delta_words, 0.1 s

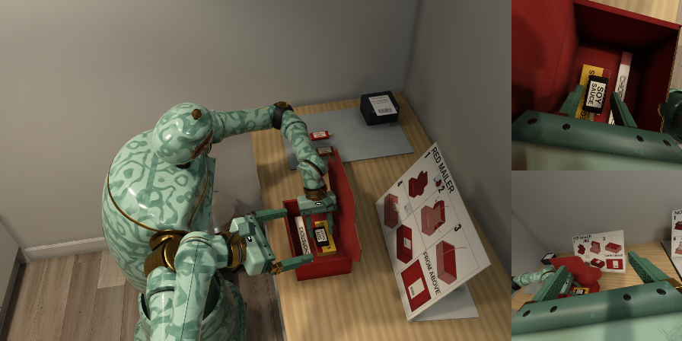R 14 785 582, 88 28 39, 39 8 -92, 110. L 105 1171 877, 9 91 -42, -99 4 -12, 50. Base. Camera 1225, -6 71 70, 100 8 0

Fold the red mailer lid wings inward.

R right 33 down 27 away 18 tipaway 2 ccw 9 tipright 1 L left 9 up 45 away 19 tipnear 1 B500500500
